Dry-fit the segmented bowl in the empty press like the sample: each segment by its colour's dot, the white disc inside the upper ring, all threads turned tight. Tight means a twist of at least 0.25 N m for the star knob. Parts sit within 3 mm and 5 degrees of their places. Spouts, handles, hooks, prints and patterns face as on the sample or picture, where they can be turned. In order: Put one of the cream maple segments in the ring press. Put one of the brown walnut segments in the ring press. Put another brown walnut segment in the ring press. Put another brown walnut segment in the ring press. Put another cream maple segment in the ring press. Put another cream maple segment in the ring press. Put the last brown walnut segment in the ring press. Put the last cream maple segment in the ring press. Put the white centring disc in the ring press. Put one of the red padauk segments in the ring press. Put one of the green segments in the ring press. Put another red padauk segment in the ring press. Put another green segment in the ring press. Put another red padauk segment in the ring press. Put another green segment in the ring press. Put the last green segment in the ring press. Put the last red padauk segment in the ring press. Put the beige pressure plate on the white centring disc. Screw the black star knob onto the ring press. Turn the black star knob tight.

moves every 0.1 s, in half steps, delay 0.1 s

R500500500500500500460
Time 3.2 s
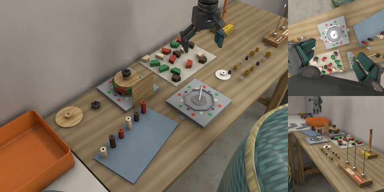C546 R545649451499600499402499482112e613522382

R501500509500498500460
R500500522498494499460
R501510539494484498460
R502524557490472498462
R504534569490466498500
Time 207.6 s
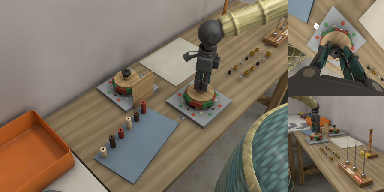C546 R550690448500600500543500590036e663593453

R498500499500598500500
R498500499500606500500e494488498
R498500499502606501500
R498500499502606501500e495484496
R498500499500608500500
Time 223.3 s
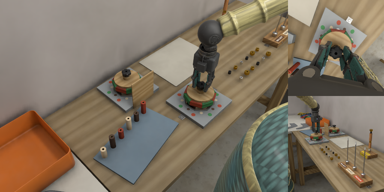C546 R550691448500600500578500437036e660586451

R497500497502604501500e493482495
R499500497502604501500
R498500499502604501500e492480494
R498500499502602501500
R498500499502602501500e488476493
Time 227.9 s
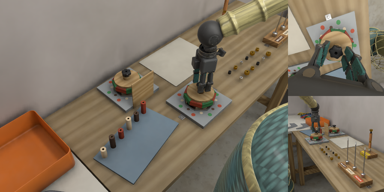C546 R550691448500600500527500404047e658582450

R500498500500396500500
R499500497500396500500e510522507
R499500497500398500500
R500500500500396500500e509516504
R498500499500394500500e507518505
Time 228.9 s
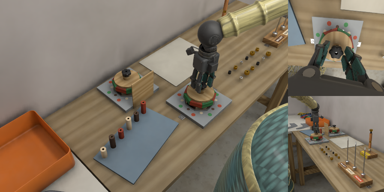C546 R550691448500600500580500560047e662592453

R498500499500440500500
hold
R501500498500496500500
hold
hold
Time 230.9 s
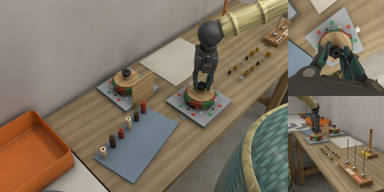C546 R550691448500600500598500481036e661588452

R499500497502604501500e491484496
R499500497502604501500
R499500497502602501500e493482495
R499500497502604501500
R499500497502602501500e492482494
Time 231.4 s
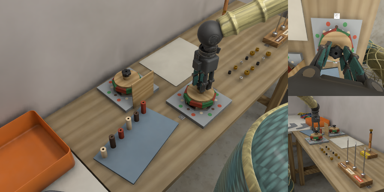C546 R550691448500600500540500408036e658583451

R499500497502602501500
R498500499502602501500e490478493
R498500499502604501500
R498500499502604501500e487476490
R498500499502602501500
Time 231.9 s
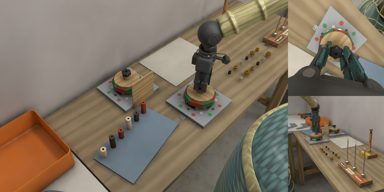C546 R550691448500600499448499415036e656578449

R498500499502604501500e484474491
R498500499503604499500
R500500500503604499500e481470490
R500500500503604499500
R500500500503602499500e476466485
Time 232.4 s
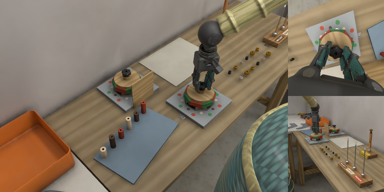C546 R550691448500600500400500494036e652570446

R500500500501604498500
R500500500500604500500e472462484
R500500500500596500500e472464484
R500500500500560500500
R500500500500524500500
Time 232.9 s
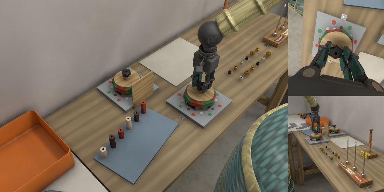C546 R550691448500600500436500577036e645561442

hold
hold
R500500500500476500511e510512507
R500500500500450500500e519522512
R500500500500426500500e524530515
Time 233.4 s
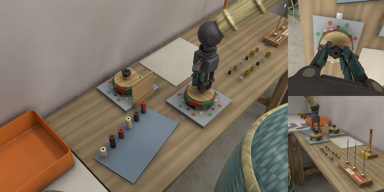C546 R550691448500600500440500580040e645560442

R500500500501408498500e525536517
R498500499500398500500
R498500499500396500500e522534514
R500500500500396500500e521534513
R500500500500396500500e521532513
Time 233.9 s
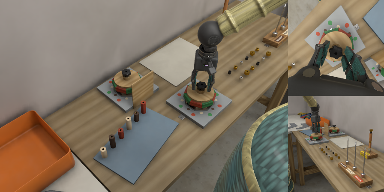C546 R550691448500600500400500509047e651569446

R501500498501396498500e517530511
R499500497500396500500
R499500497498398499500e513526510
R498498499500398500500e513526510
R500500500500396500500
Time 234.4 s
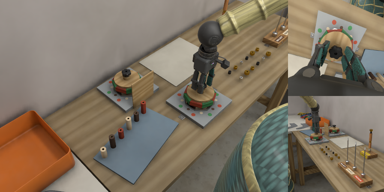C546 R550691448500600500437500423047e655577449

R498500499500396500500e510524507
R498500499500396500500
R500500500501396498500e512522507
R500500500501396498500
R498500499500396500500e508520506
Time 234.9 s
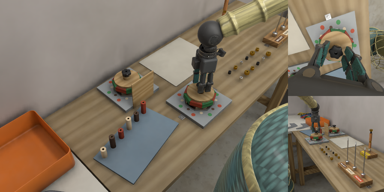C546 R550691448500600500528500404047e658583451

R498500499500396500500
R499500497500396500500e508520506
R499498497500396500500
R500500500500398500500e507522505
R500500500500396500500
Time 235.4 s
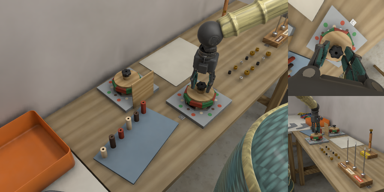C546 R550691448500600500595500469047e660588452

R500500500498396499500e505516504
R498498499500396500500
R498500499500398500500e505516504
R499500497500396500500
R500500500500404500500e506512502
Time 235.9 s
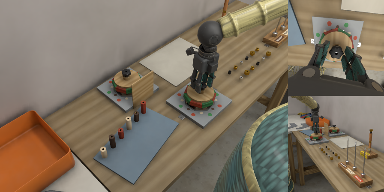C546 R550691448500600500580500561047e662592453

R500500500500440500500
R500500500500478500500
hold
hold
R499500497500502500479
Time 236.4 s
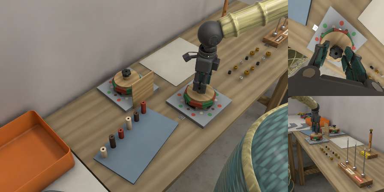C546 R550691448500600500544500590047e663594453

hold
hold
hold
R499500497500504500500
R499500497500526500500e500500500
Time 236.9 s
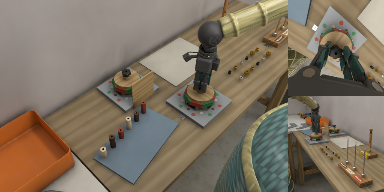C546 R550691448500600500544500590036e663593453

R499500497500552500500
R499500497500578500500e496492498
R499500497500596500500
R499500497500604500500e494488498
R499500497500608500500
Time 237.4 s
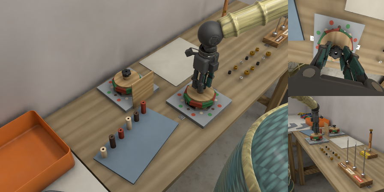C546 R550691448500600500584500554036e662592453

R499500497500608500500e493486497
R499500497500608500500
R499500497500606500500e493486497
R499500497500606500500
R499500497502608501500e491484496
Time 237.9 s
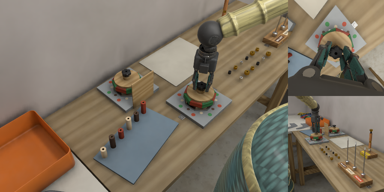C546 R550691448500600500592500460036e660588452

R499500497502606501500
R498500499502606501500e492482494
R498500499502606501500
R498500499502606501500e492480494
R498500499502606501500
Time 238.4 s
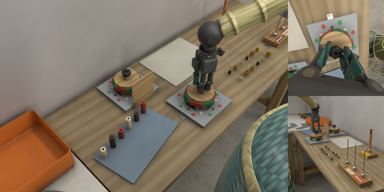C546 R550691448500600499516499401036e658583450

R498500499502606501500e490478493
R498500499502606501500
R498500499502606501500e486474492
R498500499503604499500e483476493
R500500500503590499500
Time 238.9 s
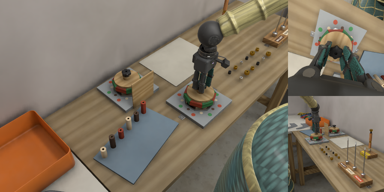C546 R550692448500600499427499432036e655576448

R500500500503574499500
R500500500503566499500e488480493
R500498500501564498500
R500498500500564500500
R500498500500566500500e486478492
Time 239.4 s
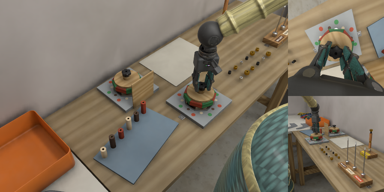C546 R550692448500600500400500496036e652571446

R500498500500566500500
R500498500500566500500e486480492
R500498500500566500500
R500498500502562501500e487480490
R500498500502540501500
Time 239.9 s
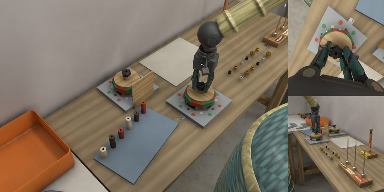C546 R550692448500600500415500553036e648565444

hold
R500500500500500500500
hold
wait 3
R500500500500502500500
R500500500500514500500
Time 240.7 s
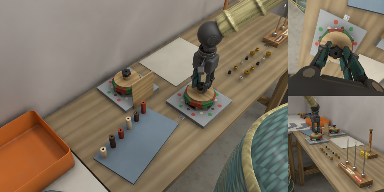C546 R550692448500600500424500565036e647564444

R500500500500524500500
R500500500500520500500
hold
hold
R500500500500506500528
hold
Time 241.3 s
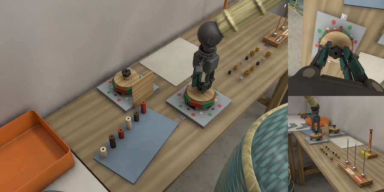C546 R550692448500600499431500572036e646563443

hold
hold
hold
hold
hold
hold
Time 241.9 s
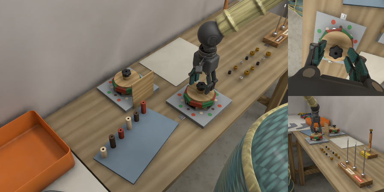C546 R550692448500600499432500573064e646563443

hold
R501496498
R501492498e507500499
R498480499e511498494
R498468499e514492488
R498452499e520486483
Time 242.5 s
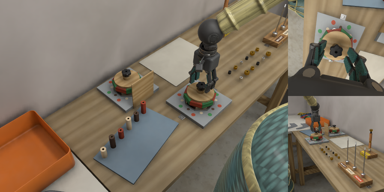C546 R550689448500600499432500574064e647562442

R498440499e525482478
R500436500e525484476
R501442498e522486479
R498452499e516488483
R498464499e510490487
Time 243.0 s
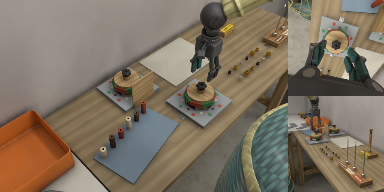C546 R550674448500600499432500573064e654558437

R498478499e508494492
R500486500e503496497
Re501498498
hold
hold
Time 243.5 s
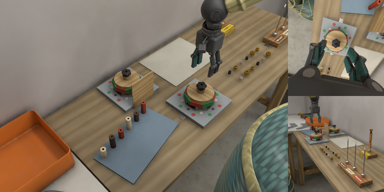C546 R550669448500600499432500573064e655556434

hold
hold
hold
hold
hold
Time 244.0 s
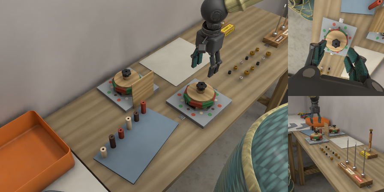C546 R550669448500600499432500573064e655557434

hold
hold
hold
hold
hold
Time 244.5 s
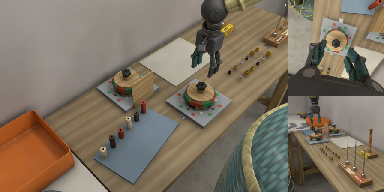C546 R550669448500600499432500573064e655557434

done
